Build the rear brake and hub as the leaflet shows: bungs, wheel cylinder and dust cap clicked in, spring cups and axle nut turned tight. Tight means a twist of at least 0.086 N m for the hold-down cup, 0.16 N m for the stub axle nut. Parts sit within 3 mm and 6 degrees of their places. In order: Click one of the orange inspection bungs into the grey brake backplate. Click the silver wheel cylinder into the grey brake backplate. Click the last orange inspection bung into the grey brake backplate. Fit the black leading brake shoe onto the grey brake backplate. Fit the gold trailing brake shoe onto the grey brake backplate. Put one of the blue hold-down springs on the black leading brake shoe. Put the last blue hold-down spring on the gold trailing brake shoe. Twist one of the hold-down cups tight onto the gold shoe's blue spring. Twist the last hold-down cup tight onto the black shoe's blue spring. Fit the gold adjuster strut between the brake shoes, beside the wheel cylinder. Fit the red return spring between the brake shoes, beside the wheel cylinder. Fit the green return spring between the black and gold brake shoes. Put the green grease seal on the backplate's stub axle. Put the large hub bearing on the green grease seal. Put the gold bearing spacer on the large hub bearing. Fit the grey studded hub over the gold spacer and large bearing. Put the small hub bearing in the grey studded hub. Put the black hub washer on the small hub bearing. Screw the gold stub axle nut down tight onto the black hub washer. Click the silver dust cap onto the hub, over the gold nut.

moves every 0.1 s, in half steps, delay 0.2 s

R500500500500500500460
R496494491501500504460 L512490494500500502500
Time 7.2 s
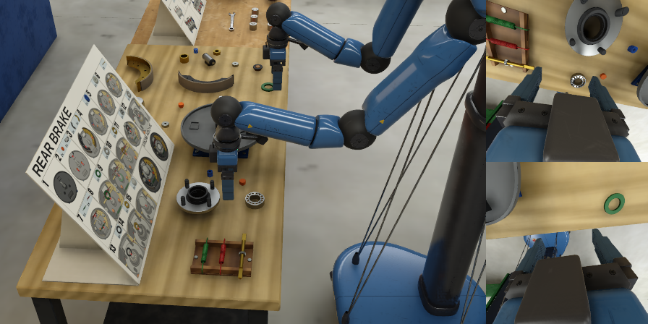C539 R525769684500600500500500600094e598735663 L489768554500600500500500600094e568721551

R491484475503498513460 L528472484501498504500
R484484443503496513500 L557468468500494508500
R474494406499496504460 L584476453499492512500
R470504380497494495462 L593488449499492512500
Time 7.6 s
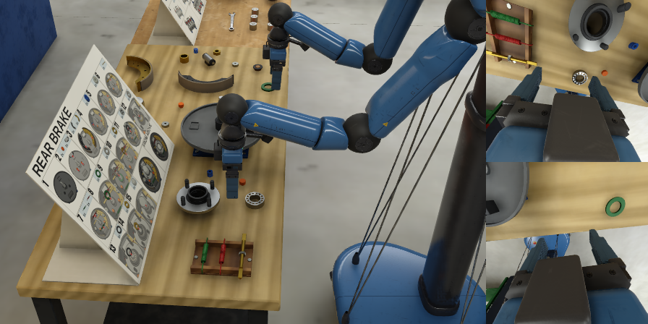C539 R524767680494600502499498600077e600736662 L493765552497600500499500600094e571723550

R466508371497492493500 L582496453499492512500
R464510371497492493500 L561506465500494508500
R464510371499494494500 L540516478499496504500
R463510373499494496500 L519516488
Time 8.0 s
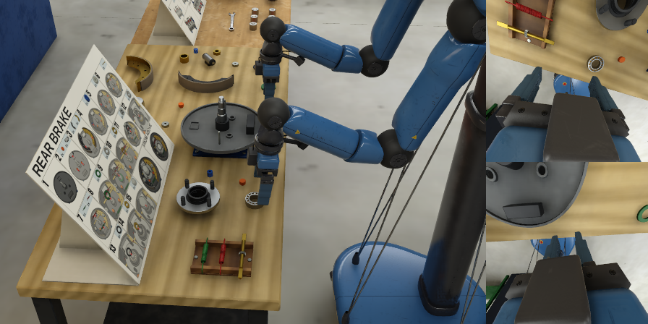C539 R517768654497600501494499600031e596735657 L511762542487599499493500600094e590733547

R463510373498492498500 L507508495
R464510371498492500500
R464510369498492500500
R463516373498494500500
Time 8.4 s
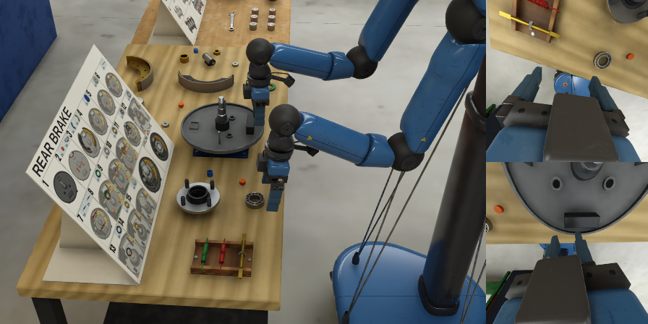C539 R509770626500600501489499599031e585731648 L515765540487599499492500600094e597735547

R463524375498494502500
R467534390498494502500 L500500500500500502500
R475542412500494502500
R483544441
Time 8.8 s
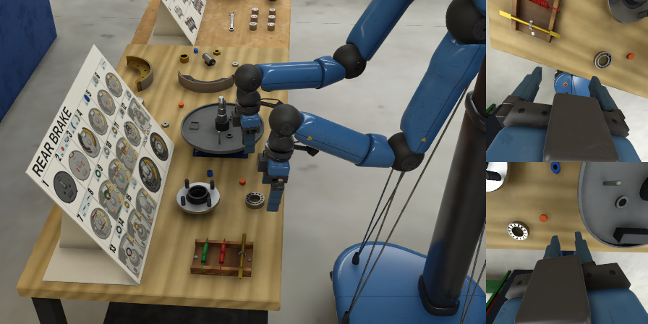C539 R501775598500600500484500599031e574722635 L515765539487599499492500600094e597735547

R490542465
R495532485
R497520495498500500500
R498510500
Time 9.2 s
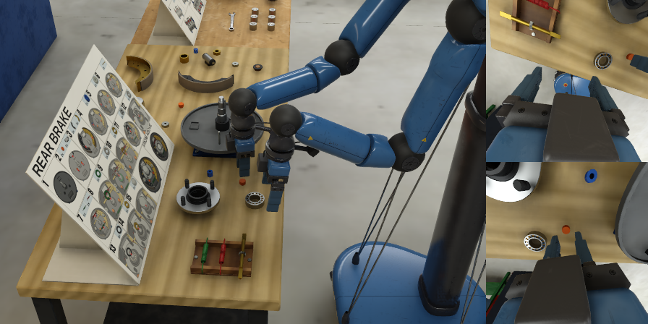C539 R498784587500600501482499598031e567714626 L515765539486599499492500600094e598735547

hold
R500500500
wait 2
R500502500
R500518502
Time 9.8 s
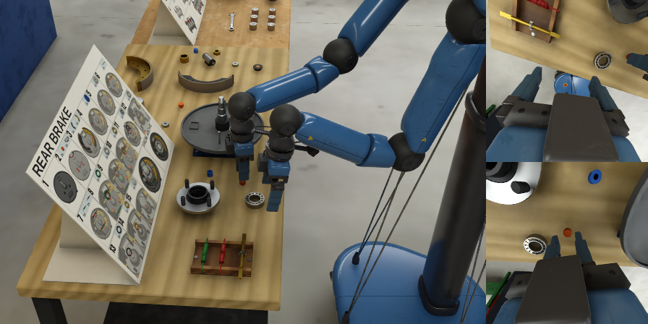C539 R498786586500600500482500598031e566713625 L515765539486599499492500600094e598735547

R500534502
R500534502
R500524500
R500514500
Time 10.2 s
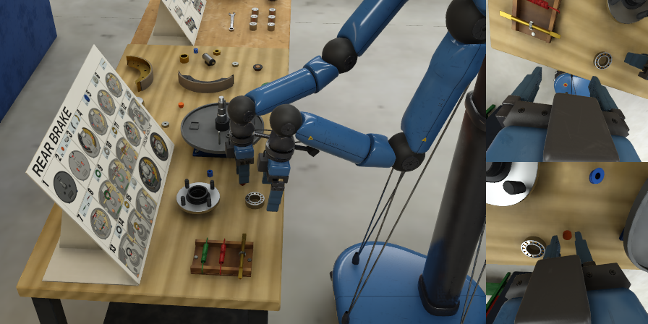C539 R498790587500600500482500598031e565712625 L515765539486599499492500600094e598735547

hold
hold
hold
R500498500500500500468
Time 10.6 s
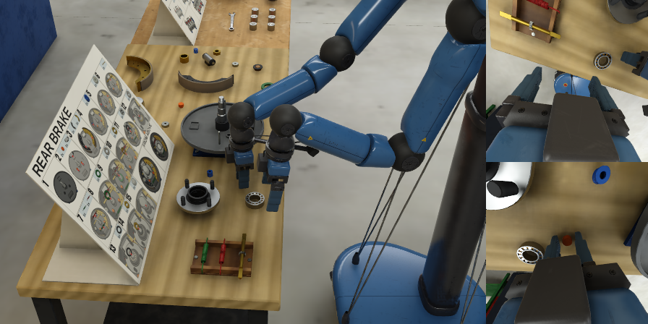C539 R498794587500600500482500598031e564710624 L515765539486599499492500600094e598735547

hold
hold
hold
hold
hold
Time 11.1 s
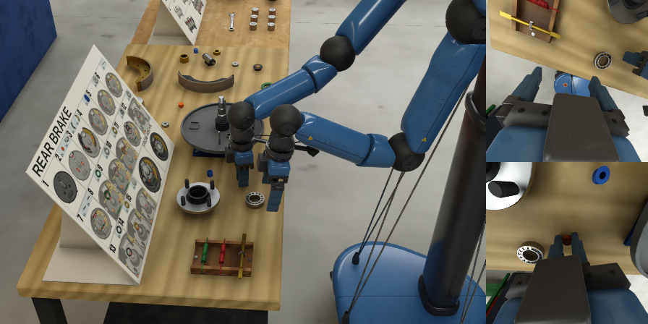C539 R497794587500600500482500598018e564710624 L515765539486599499492500600094e598735547

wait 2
R500488500
R502474502
R510456521
R519440543
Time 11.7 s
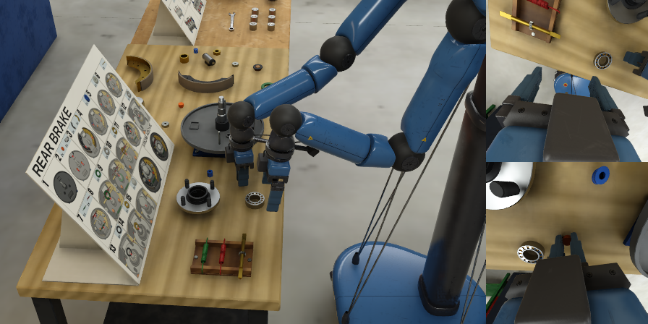C539 R497793587500600500482500598016e564711624 L515765539486599499492500600094e598735547

R523434569
R527434590
R521444607
R511456615
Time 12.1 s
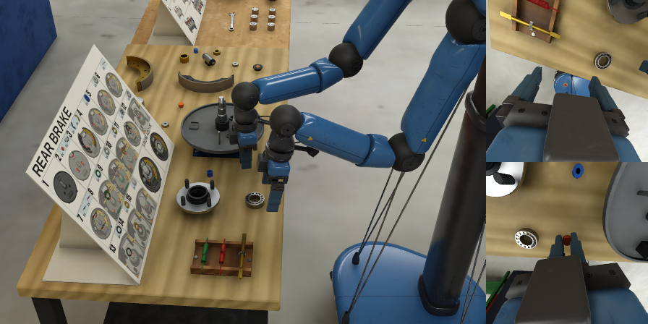C539 R500781595500600500482500598016e572720632 L515765539486599499492500600094e598735547

R498468618
R483478619
R468488616
R457496609
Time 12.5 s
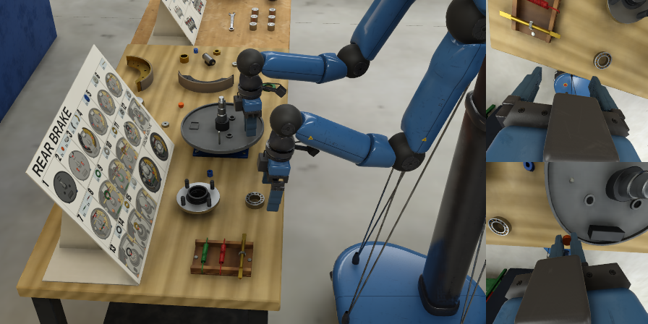C539 R503770619500600499482501598016e578727643 L515765540486599499492500600094e598735547

R453502592
R455506574
R466512550
R479520528
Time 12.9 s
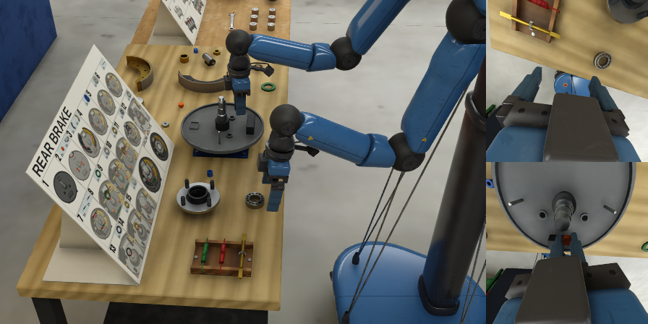C539 R495769643501600500482501598016e573724651 L515765539486599499492500600094e598735547

R491518512
R499512504
R502506500
hold
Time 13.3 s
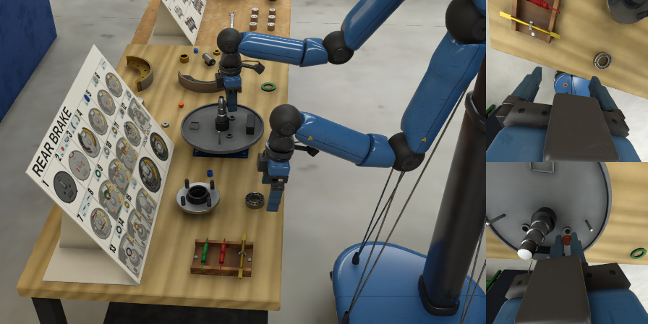C539 R489773650500600500482500598016e569722654 L515765539486599499492500600094e598735547

hold
hold
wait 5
R500514500
R500526500
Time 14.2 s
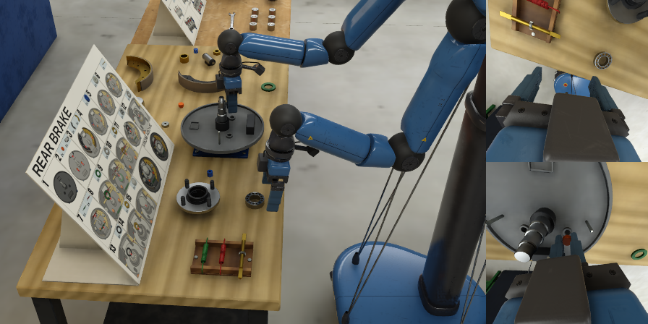C539 R489774650500600500482500598016e569722654 L515765539486599499492500600094e598735547

R500520502
R500508502
R500508500
R500516498
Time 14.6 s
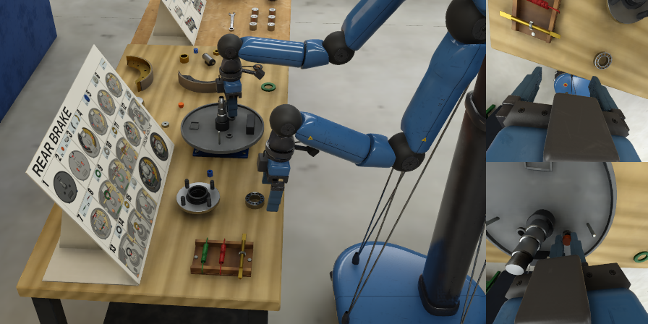C539 R489777650500600500482500598016e569722654 L515765539486599499492500600094e598735547

R500522500
R500528500
R500528500
hold
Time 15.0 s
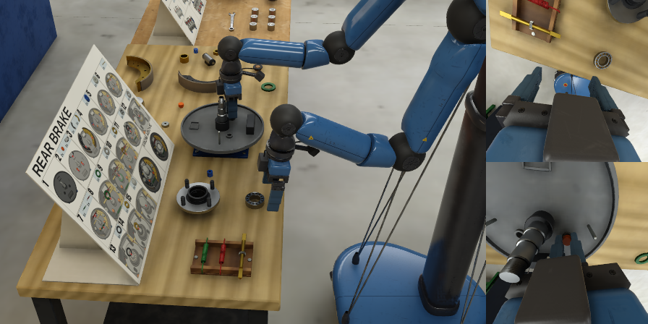C539 R489779650500600500482500598016e569722654 L515764539486599499492500600094e598735547

hold
R500514500
R500508500 L496500501
R500502500
R500496500
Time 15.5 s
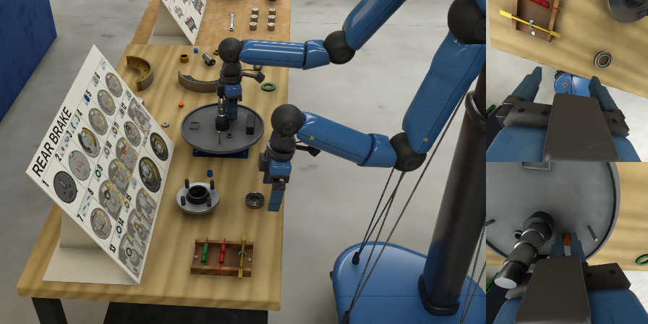C539 R489780650500600500482500598016e569722654 L516765539486599499492500600094e598735547

hold
hold
hold
R500498500500500502511
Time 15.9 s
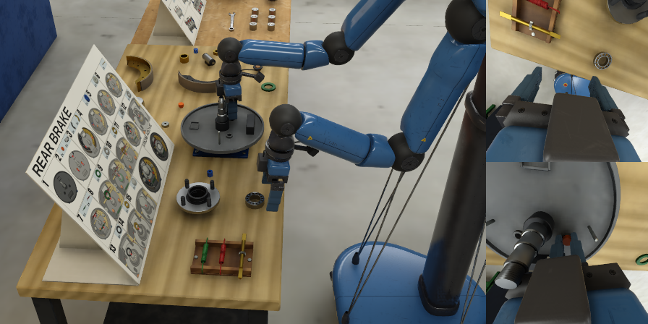C539 R489780650501600500482500598016e569722654 L515765539486599499492500600094e598735547

hold
hold
hold
hold
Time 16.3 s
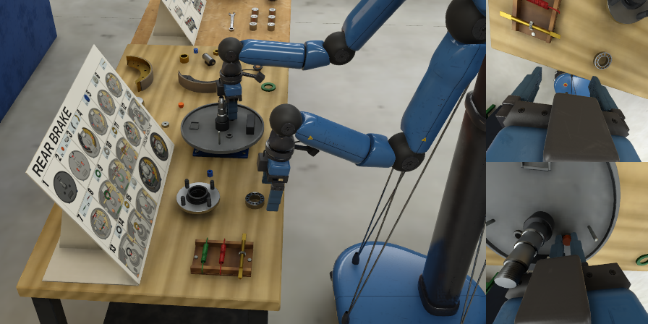C539 R489780650500600500482500598017e569722654 L515764539486599499492500600094e598735547

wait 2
R500474500500500500512
R500446500
R500422500
R505414503500496498500
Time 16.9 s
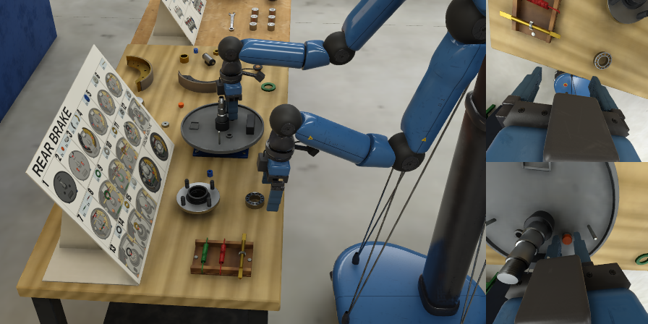C539 R489778650500600500482500598027e569722654 L515765539486599499492500600094e598735547

R519444527500484498500
R533486555500470500500
R543522573500462500500
R545538580500458500500
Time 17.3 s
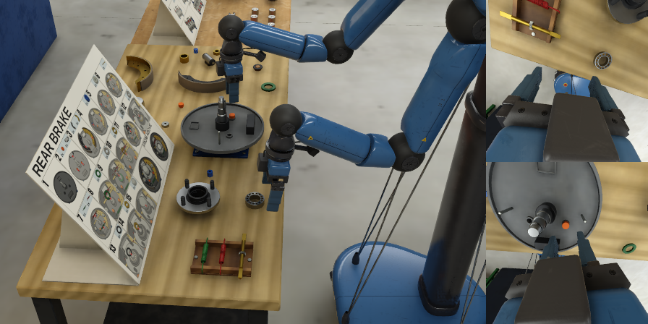C539 R491762653500600500477500597039e569722655 L515765539486599499492500600094e598735547

R541544571500462498500
R533544555500470498500
R521542533502480500500
R512534519502490500500
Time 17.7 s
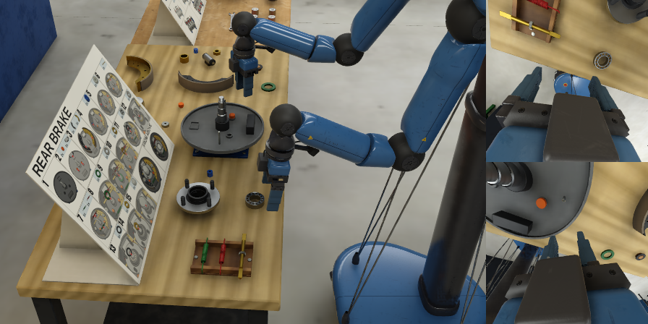C539 R500769669500600499449500586039e578727661 L515764540486599499492500600094e598735547

R506520510
R503506503500498500500
hold
hold
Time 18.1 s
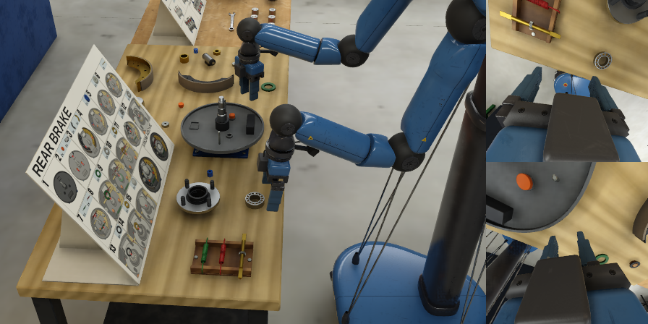C539 R503776674500600500441500581039e581729662 L515765539486599499492500600094e598735547

R500500500
B500495503
B501488509
B502479515
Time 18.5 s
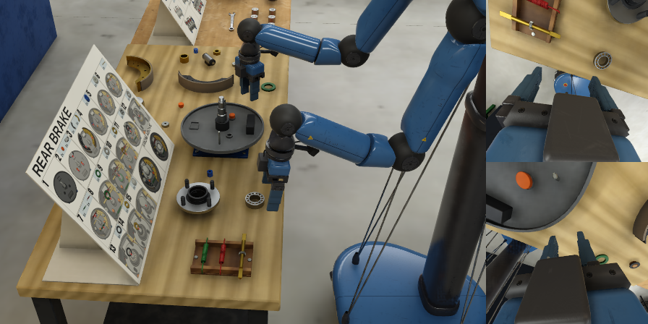C539 R503776674500600500440500580039e582729662 L515765540486599499492500600094e598735547

B502470520
B503462525
B504456530
B505450535
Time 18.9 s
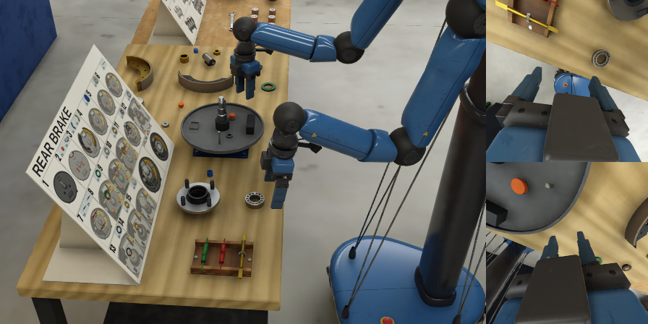C539 R499776677500600500436500577039e579729668 L518765543486599498486500599094e599735554

B505445538
B506442541
B506440542
B506439543
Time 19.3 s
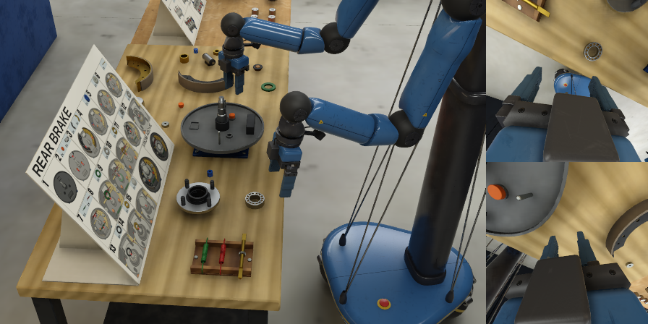C539 R489776684500600500428500570039e570729683 L522765553486599497476500597094e602735571

B506439543
B506440542
B506443539
B505448536
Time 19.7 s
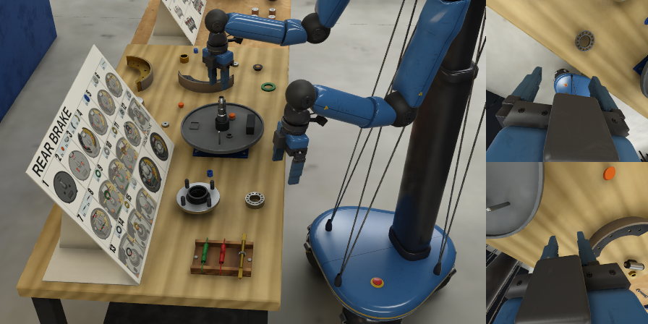C539 R476776691500600500420500560039e556729700 L526764565487599495463500593094e603735593

B504453533
B503459529
B503466524
B502474518
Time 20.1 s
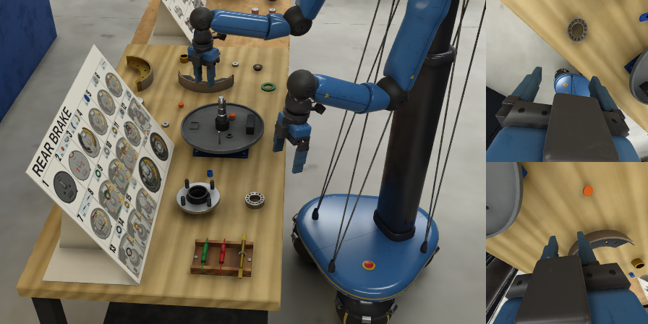C539 R465777695500600500414500551039e543729713 L528765576488599493453500588094e602735612

B501482512
B500491506
hold
hold
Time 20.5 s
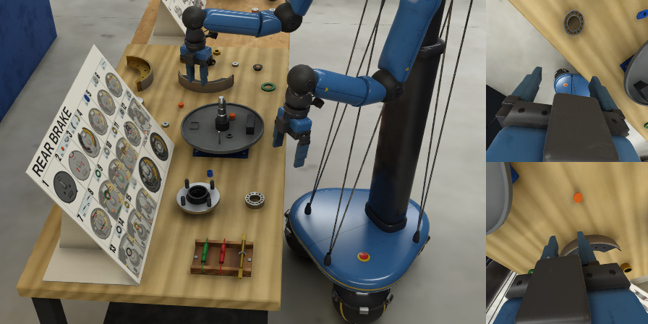C539 R460777696500600500411500546039e536729719 L529764580488599492449500586094e600735622

R504486519500490500500
R505478550500476500500
R505488587500460500500
R506502618500448500500
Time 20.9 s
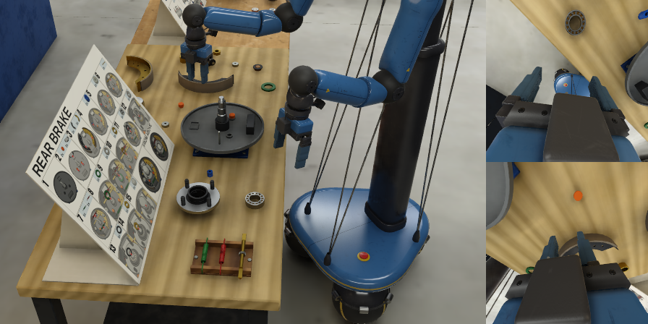C539 R460775699500600500409500541039e536729720 L529765579488599493449500586094e600735623

R511508632500440500500
R511510634500438500500
R511510632502436500500
R510510629502438500500
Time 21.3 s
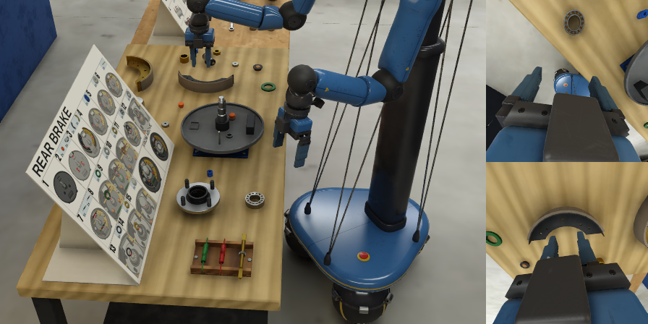C539 R462775725500600499400500502039e540732728 L529764580488599493449500586094e600735623

R508512617502446500500
R506514600502454500500
R504518573502466500500
R504520548502478500500
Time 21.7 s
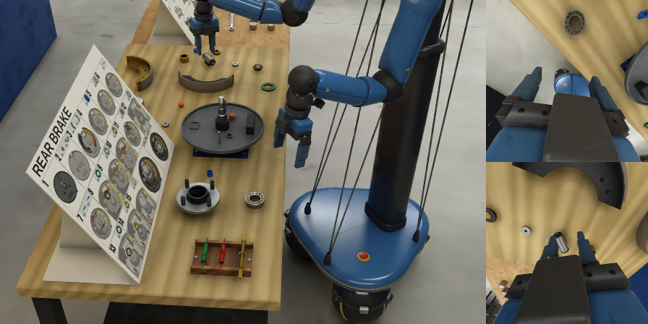C539 R464778751500600499408500460039e542732736 L529765580488599493449500586094e600735623

R503516525502488500500
R500512508
hold
hold
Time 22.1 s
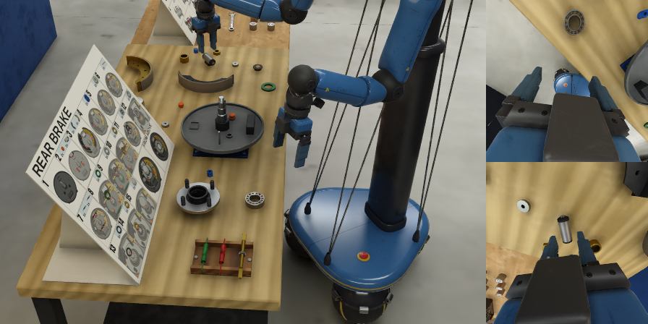C539 R465781760500600500415500447039e541732740 L529765580488599493449500586094e600735623

R500500500
hold
R500500500
hold
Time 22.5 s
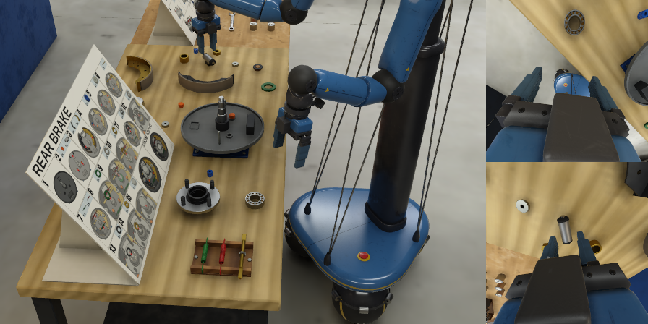C539 R465782760500600500415500447039e542732740 L529765580488599493449500586094e600735623

R500502500
R504512499
R508526500500502500500
R506540499
R502546500
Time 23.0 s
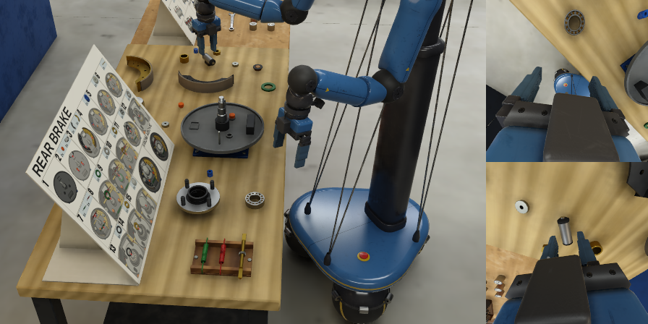C539 R465784760500600500415500447039e542732740 L529765580488599493449500586094e600735623

R500538500
R500524500
hold
hold
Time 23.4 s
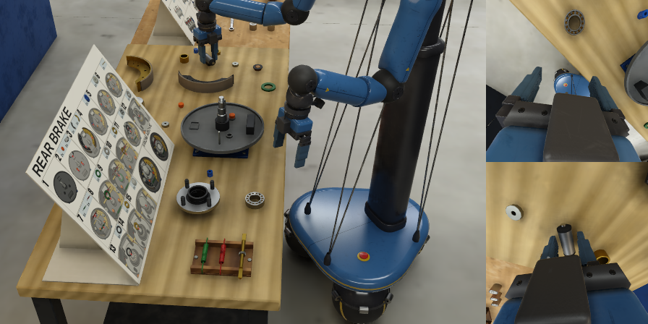C539 R466793760500600500415500448039e543733740 L529765580488599493449500586094e600735623

hold
R502500500
R500500500500500500461
R500500500
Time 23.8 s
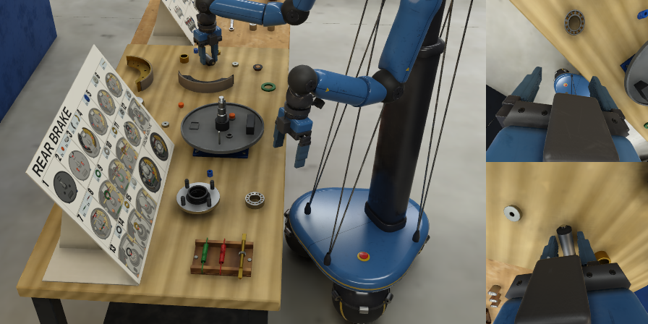C539 R466793760500600500415500448039e543733739 L529765580488599493449500586094e600735623

hold
hold
hold
hold
hold
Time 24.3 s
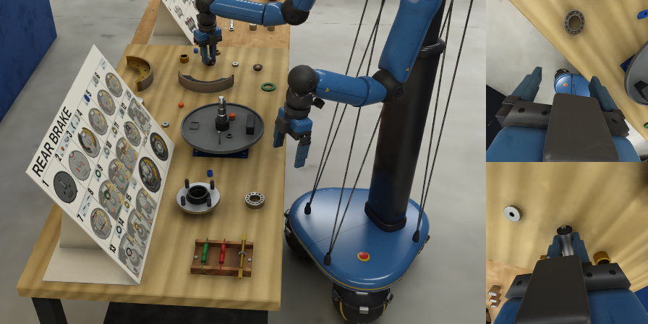C539 R466794760500600500415500448024e543733739 L529765580488599493449500586094e600735623

hold
R500488500
R499474494
R497462467500504500500
R499456432500510500500
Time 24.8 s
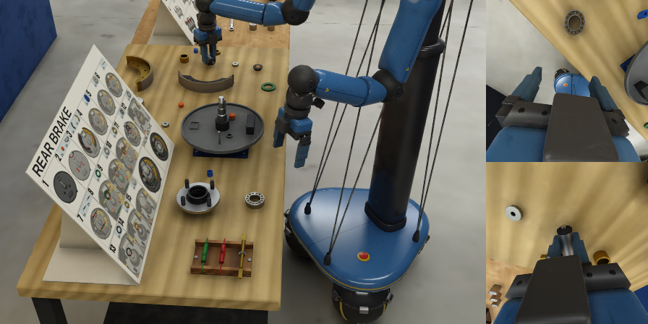C539 R466792760500600500415500448024e543733739 L529765580488599493449500586094e600735623

R498458401500514500500
R496466382500518500500
R494472374498520500500
R494474372498518500500
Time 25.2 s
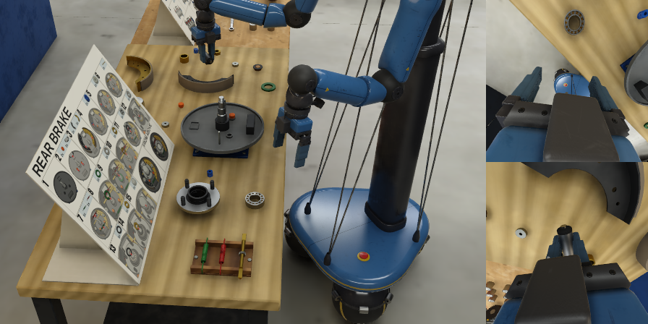C539 R465783743500600500411500455024e544733735 L529765580488599493449500586094e600735623

R494478374498518500500
R494480374498520500500
R494482372498520500500
R495484370500518500500
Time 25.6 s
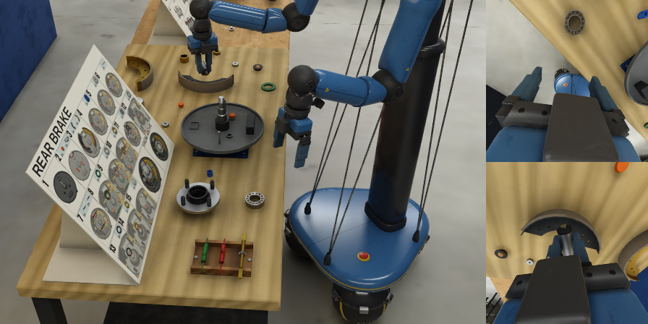C539 R464778716500600500405500468024e543733728 L529765580488599493449500586094e600735623

R493482369500518500500
R494482372498520500500
R494486372498520500500
R494492372498518500500
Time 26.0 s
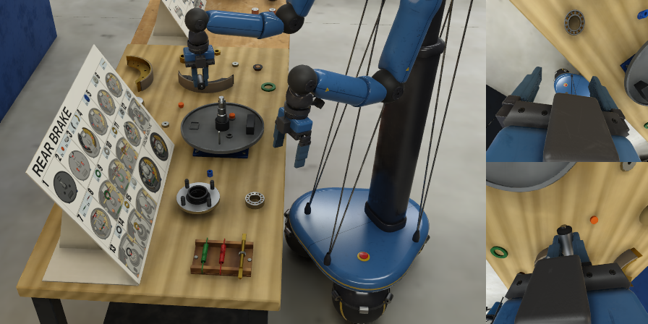C539 R462775687500600501402500482024e537729718 L529765580488599493449500586094e600735623

R494494374500518502500
R494494380500518502500
R494496392498516500500
R496500411498514500500
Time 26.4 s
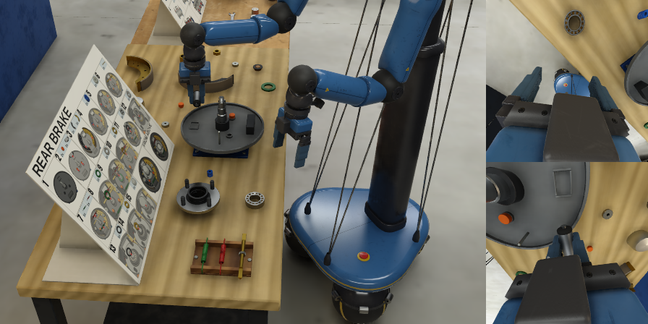C539 R461774659500600501400500497024e529722704 L529765580488599493449500586094e600735623

R498508438498510502500
R498516463
R498516483500502500500
R499510496
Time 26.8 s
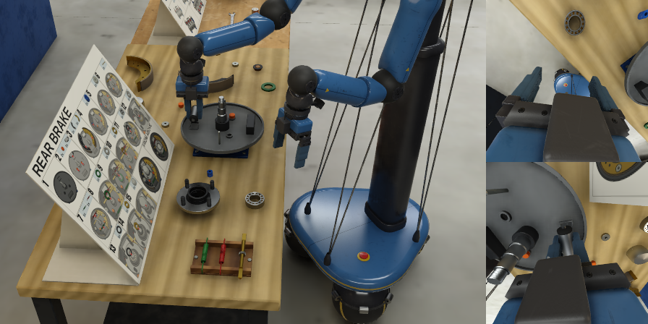C539 R460775642500600500400500506024e524713692 L529765580488599493449500586094e600735623

hold
R500500502
hold
hold
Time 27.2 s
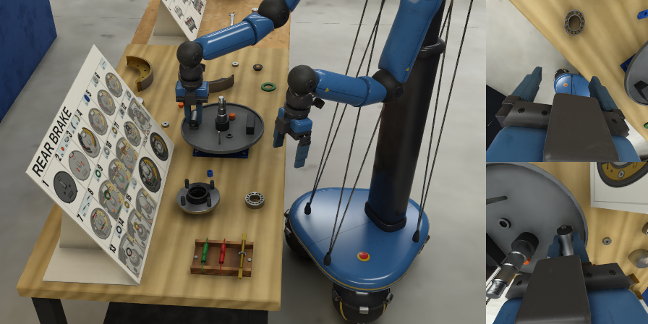C539 R460778641500600500400500506024e522711690 L529765580488599493449500586094e600735623

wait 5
R500498500509502512500
R500498500519502523500
R502502498515500516500
R500504498505500505500
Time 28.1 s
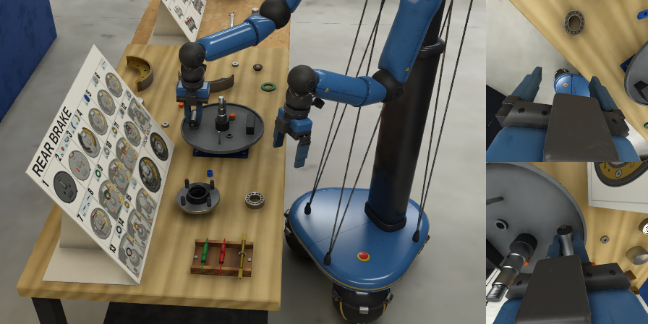C539 R460778641494600505400494507024e523711690 L529765580488599493449500586094e600735623

R503504497
R508502494
R505502495493500494500
R505502497487500487500
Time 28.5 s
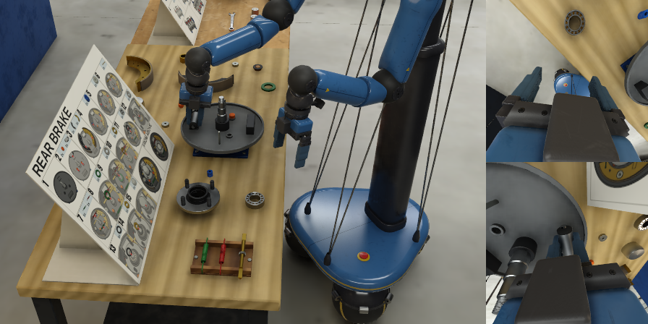C539 R460779640489599510401489507024e525712688 L529765580488599493449500586094e600735623

R502504498487500485500
R502506498489500487500
R502506498492500492500
R502504500
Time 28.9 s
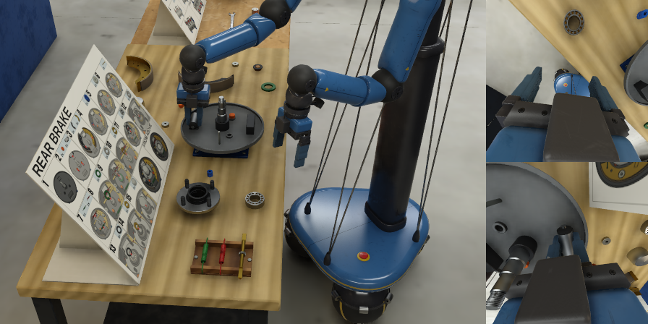C539 R460780641497600502400497507024e523711689 L529765580488599493449500586094e600735623

hold
R502504498
hold
hold
R502516498
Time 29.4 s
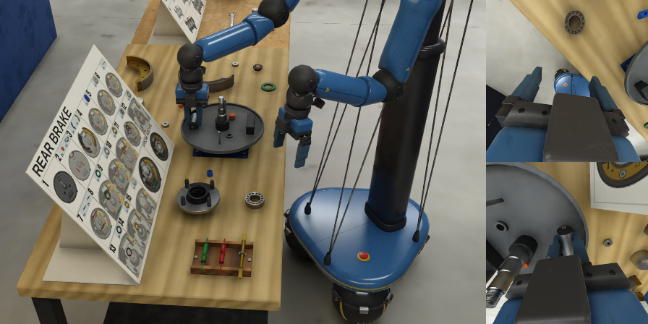C539 R460780641499600500400499507024e522710690 L529765580488599493449500586094e600735623

R502526500
R502528500
R502528500500500498500
hold
hold
